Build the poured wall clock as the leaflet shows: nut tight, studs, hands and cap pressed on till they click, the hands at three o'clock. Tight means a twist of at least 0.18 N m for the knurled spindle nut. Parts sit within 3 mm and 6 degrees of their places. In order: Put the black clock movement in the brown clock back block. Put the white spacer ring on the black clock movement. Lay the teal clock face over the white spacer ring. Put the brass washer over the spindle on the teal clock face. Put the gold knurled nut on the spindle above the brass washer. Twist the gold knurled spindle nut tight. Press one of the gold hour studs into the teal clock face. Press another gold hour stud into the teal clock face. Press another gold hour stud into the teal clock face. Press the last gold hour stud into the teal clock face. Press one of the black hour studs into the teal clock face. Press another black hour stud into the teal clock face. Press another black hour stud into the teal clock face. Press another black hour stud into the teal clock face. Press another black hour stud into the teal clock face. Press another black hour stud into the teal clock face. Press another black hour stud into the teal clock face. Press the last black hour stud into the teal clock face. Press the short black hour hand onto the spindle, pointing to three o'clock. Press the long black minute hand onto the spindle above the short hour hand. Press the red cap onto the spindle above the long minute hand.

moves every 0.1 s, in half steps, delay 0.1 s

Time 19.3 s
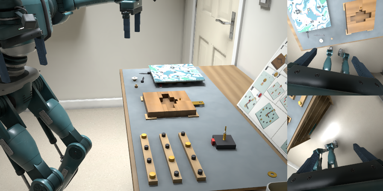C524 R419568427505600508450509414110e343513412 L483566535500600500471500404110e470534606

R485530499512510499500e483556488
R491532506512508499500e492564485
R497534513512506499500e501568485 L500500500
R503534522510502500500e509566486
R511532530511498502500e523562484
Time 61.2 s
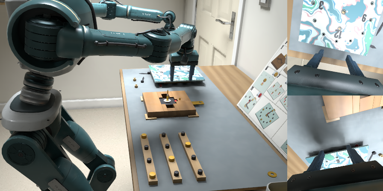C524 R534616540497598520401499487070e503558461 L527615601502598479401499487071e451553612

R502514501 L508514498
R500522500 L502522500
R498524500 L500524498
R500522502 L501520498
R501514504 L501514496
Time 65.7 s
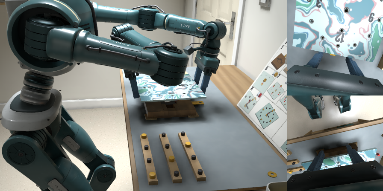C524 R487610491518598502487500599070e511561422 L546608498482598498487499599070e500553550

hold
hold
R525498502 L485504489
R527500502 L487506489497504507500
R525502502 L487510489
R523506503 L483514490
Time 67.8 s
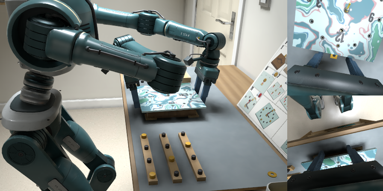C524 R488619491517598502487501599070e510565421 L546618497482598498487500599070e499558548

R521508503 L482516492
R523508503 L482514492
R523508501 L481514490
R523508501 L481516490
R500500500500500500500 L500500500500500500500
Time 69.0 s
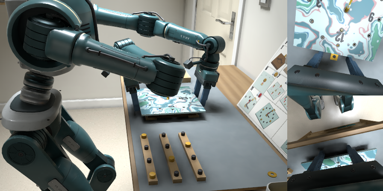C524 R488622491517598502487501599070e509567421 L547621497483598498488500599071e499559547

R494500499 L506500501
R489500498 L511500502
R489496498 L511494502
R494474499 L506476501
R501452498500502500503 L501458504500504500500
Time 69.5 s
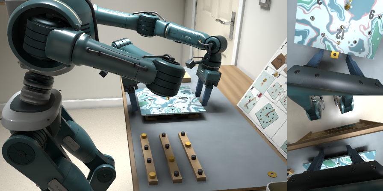C524 R486621490517598502487501599070e509568421 L548620497482598498488500599071e499559545

R521458477502512501500 L491454523495528497500
R544476453505526503494 L481458543491556496500
R566488433505538505500 L476462563488578495500
R580494420505544505493 L472464572486594495500
R585500414505548505500 L469466579486602495500
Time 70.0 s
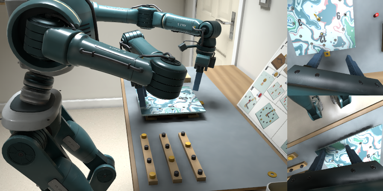C524 R497613479515599502509497600061e508563408 L544608508486599499533506594071e498553558

R584502412507550504496e460482401 L467468580486602495500
R585502414507550504500e459482413 L467470580488602495500
R585502414505548505496 L467470580488604495500
R585506414503548505500 L469472579491604496500
R584506412503548505497 L469472579493602496500
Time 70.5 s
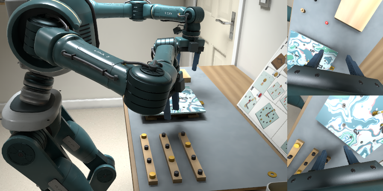C524 R520614456511599501552493585053e498560383 L536600530491600499597509524071e488550582

R584506412505548505500 L469472579493604496500
R584506412503550503496 L467472580493604496500
R585508414503550503500 L467474580495604497500
R585508414503548503497 L469474579497604497500
R582510413501548504500 L471476577497602495500
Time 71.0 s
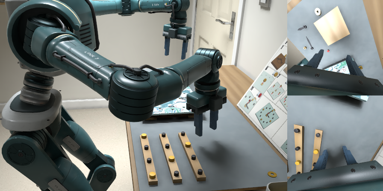C524 R543616432506600501585494552043e491559374 L527592552496600499575503434071e474547599

R585510414501548504496 L470476573499596496500
R585512416501548504500 L475482559500578498500
R583514417501548504497 L485488541500554498500
R582516419501546504500 L492494520500528500500
R575518425500544502500 L497498507502510500500
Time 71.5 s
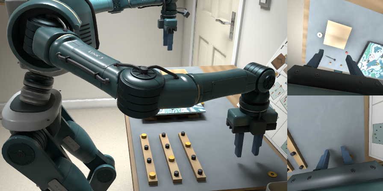C524 R566619409502600501600498509036e494559378 L521587567500600500514500401071e460545609

R557518444498534500500
R537518465498520500500
R519510485498510500500
R508502498498502499503
hold
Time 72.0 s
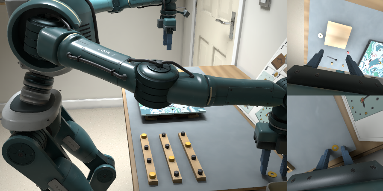C524 R577623398500600500599500486037e502559390 L521587567500600500512500401071e459545609

R500500500500500500500
R500502502500500500496
hold
R500500500
hold
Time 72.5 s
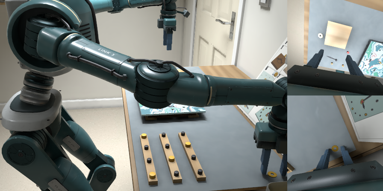C524 R577623398500600500599500487035e502559390 L521587567500600500512500401071e459545609

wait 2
R501500504
R504502507
R503508505
R500510502
R500512498
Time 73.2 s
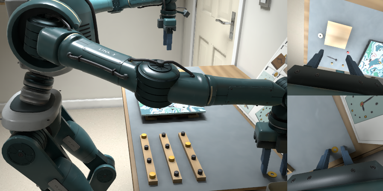C524 R577624399501600500599499487035e503560391 L521587567500600500512500401071e459545609

R500512500
R500512500
R500500500
hold
hold
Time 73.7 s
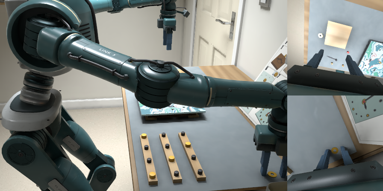C524 R577625399500600500599500487035e503560392 L521587567500600500512500401071e459545609

hold
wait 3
R500500500500500500481
hold
hold
hold
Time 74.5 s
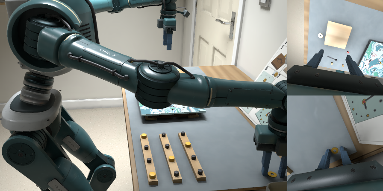C524 R577625399500600500599500487021e503560392 L521587567500600500512500401071e459545609

hold
hold
R500498500500500500495
R500488500
R497476505500498500500
R486470526500486500500
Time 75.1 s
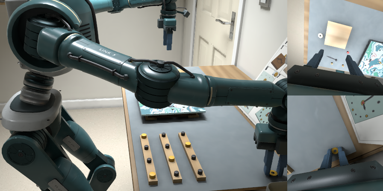C524 R577624399500600500599500487020e503560391 L521587567500600500512500401071e459545609

R469470551500474500500
R454472575500460502500
R443474589500450502500
R439476599500446502500
R435478600500446502500
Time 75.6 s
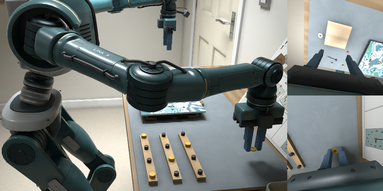C524 R565615419501600500597500525020e498558383 L521587567500600500512500401071e459545609

R436480601500444500500
R438480601500444500500
R438482603500444502500
R438484603500444502500
R438486603500446502500
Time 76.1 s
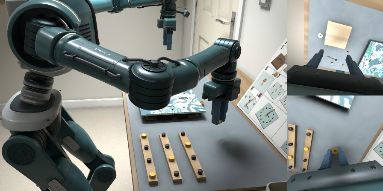C524 R549610443500600500575500566020e500558385 L521587567500600500512500401071e459545609

R438486601500446502500
R436486601500446500500
R438486601502446500500
R438488601500444500500
R438490601500444500500
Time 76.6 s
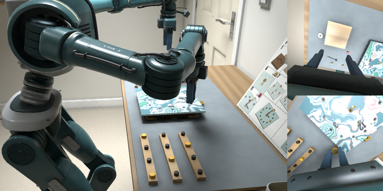C524 R532607471501600500533500595020e506558398 L521587567500600500512500401071e459545609

R441494596500448500500
R445498589500452502500
R458504567500464502500
R473508543502476500500
R488506519
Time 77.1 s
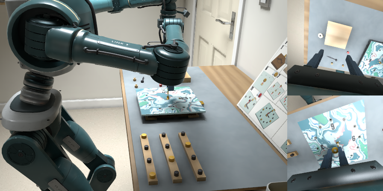C524 R518606493500600499491501600020e511558418 L521587567500600500512500401071e459545609

R496502507
R500500502500500500500
R500500500
hold
R500502498
R500504500
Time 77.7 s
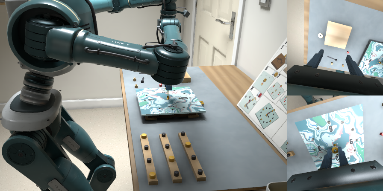C524 R517607495500600500487500599020e511559420 L521587567500600500512500401071e459545609

R500506500
R500510500
R500512500
R500512500
R500512500
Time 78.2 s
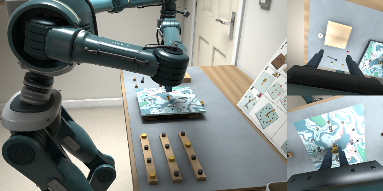C524 R517609495500600500487500599020e511560420 L521587567500600500512500401071e459545609

R500512500
R500512500
R500510500
R500510500
R500512500
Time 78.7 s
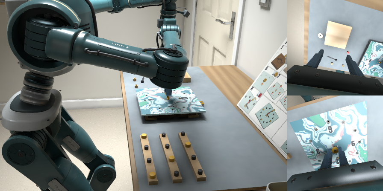C524 R517612495500600500487500599020e511562420 L521587567500600500512500401071e459545609

R500512500
R500512500
R500512500
R500512500
R500510500
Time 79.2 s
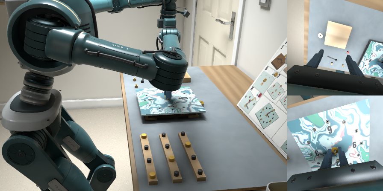C524 R517615495500600500488500599020e510563420 L521587567500600500512500401071e459545609

R500510500
R500512500
R500512500
R500500500
hold
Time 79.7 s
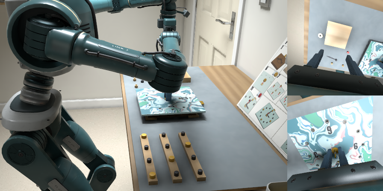C524 R517617495500600500488500599020e510564420 L521587567500600500512500401071e459545609

hold
hold
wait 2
R500500500500500500515
R500500500500500500511
hold
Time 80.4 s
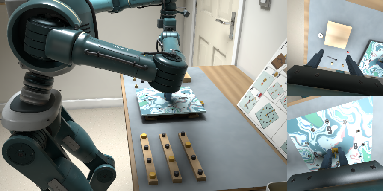C524 R517617495500600500488500599021e510564420 L521587567500600500512500401071e459545609

hold
L500500500500500500497
R500490500 L501508506500488500500
R500474500 L502518516500470500493
R500456500 L501532529500448500500
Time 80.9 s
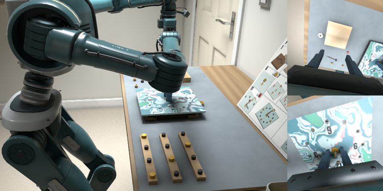C524 R517616495500600500487500599031e510564420 L521588568500600500516500401068e459545609

R500442498 L501544539500426500493
R498448484500480500500 L504552544502414500500
R495464462500450500500 L503558547502410500493
R494478442500424500500 L503560549501408498500
R494484432498406500500 L503562547500406498494
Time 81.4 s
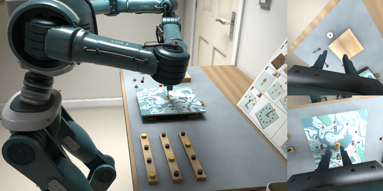C524 R516604491501600500470500596031e511557416 L522600578499600501574501433046e455549611

R493490426498400500500 L502566545500410498500
R492494424500398500500 L504568542501418498500
R490496424500396500500 L503558532502438500500
R492496424500396498500 L501544520500462500500e498504500
R492496424498398499500 L500526510500482500500
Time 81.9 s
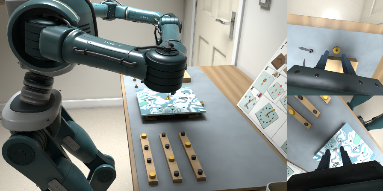C524 R514602471500600501406500534031e506554396 L523617589499600500600501504040e452554612

R492496422498398500500 L501510504501494498503
R492498424498396500500
R492500424498396500500 L500500498500500500500
R490498424498398500500 L500498500500500500496
R492498424500398500500e443482440 L500498500500500500500
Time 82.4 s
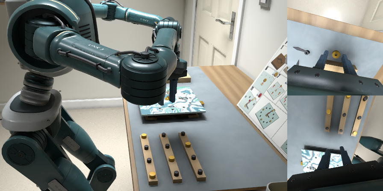C524 R512601450500600500418500442031e495552377 L523621590500600500599500512043e452554612

R492498424500396500500
R493500426498398499500
R494500438498414499500
R495500454498436500500
R497500472500462500500
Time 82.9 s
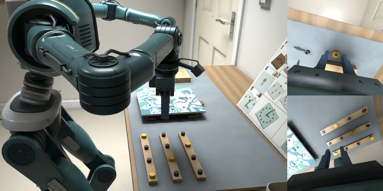C524 R510600431500600500496500400031e478549362 L523620590500600500599500512039e452554612

hold
hold
R500500502498500500500
R500500500
L502502500
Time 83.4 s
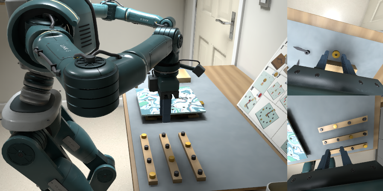C524 R510600427500600500513500401031e475549360 L523621590500600500599500512039e452554612

L505502497
L507504496
L506508499
L500510500
L498512500
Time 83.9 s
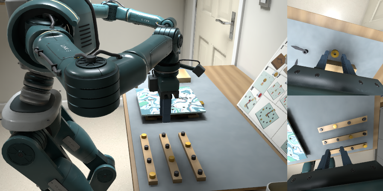C524 R510600427500600500513500401031e475549360 L524622590500600500599500512039e453555611

L500512500
L500512500
L500510500
L500512500
L500500500
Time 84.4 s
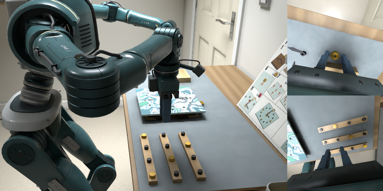C524 R510600427500600500513500401031e475549360 L524624590500600500599500512039e453556611

hold
hold
hold
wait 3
L500498500500500500476
hold
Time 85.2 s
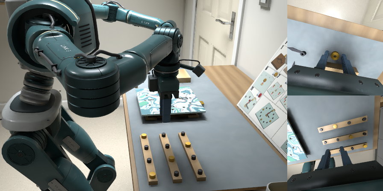C524 R510600427500600500513500401031e475549360 L524624590500600500599500512039e453556611

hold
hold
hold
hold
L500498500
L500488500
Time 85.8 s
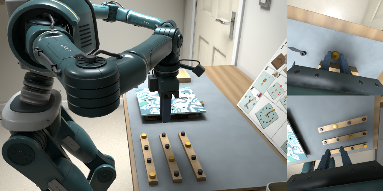C524 R510600427500600500513500401031e475549360 L524624590500600500599500512025e453555611

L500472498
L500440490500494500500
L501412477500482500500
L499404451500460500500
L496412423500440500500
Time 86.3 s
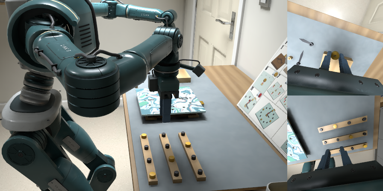C524 R510600427500600500513500401031e475549360 L524609586500600500597500522025e452552612

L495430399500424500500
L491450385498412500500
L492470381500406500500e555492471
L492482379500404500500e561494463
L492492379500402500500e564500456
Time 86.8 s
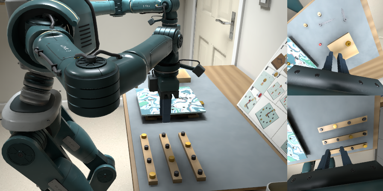C524 R510600427500600500513500401031e475549360 L522595557500600501555499584015e463549607

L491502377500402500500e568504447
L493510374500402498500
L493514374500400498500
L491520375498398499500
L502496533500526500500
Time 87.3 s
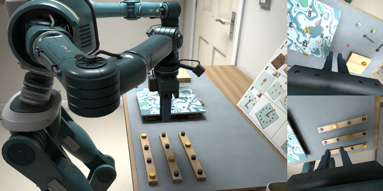C524 R510600427500600500513500401031e475549360 L519596524500600501467499594015e481550591

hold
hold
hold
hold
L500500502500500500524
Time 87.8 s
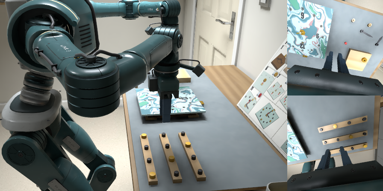C524 R510601427500600500513500401031e475549360 L520595531500600501487499599015e479550594

L501500504
hold
hold
hold
hold
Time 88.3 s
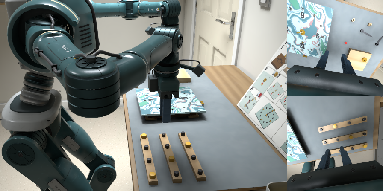C524 R510600427500600500513500401031e475549360 L520595531500600501487499599039e479550594

L499502506500496500500
L501506522500488500500
L505514546500476500500
L510526576500462500500
L511536600500450500500
L512540612500442500500
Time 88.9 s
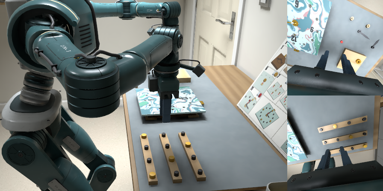C524 R510600427500600500513500401031e475549360 L521598541500600501470499595039e474551599

L512542612500442500500
L513546608500444500500
L510546594502452500500
L505542567502466500500
L503532538500480498500
